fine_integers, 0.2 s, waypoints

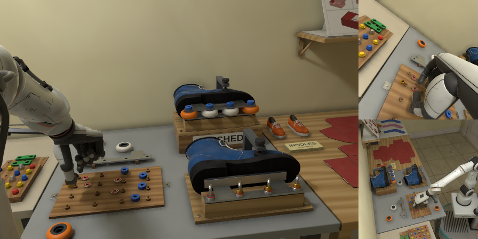R 544 204 57, 0 -2 -100, 99 15 0, 10, tips 24 44 154, 25 90 156, 9 62 105, -14 58 93, -30 55 85. Base. Camera -110 -239 516, 90 20 -38, 19 -98 -5
54434,20384,5664,20356,23790,-179,1037,2410,4396,15446,2465,8964,15633,881,6163,10524,-1408,5757,9348,-3006,5545,8471,0,0,0

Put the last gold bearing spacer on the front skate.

54765,23621,3874,20200,24011,67,950,2419,4389,15439,2407,8964,15617,924,6175,10448,-1414,5761,9292,-2980,5528,8425,-22,61,0
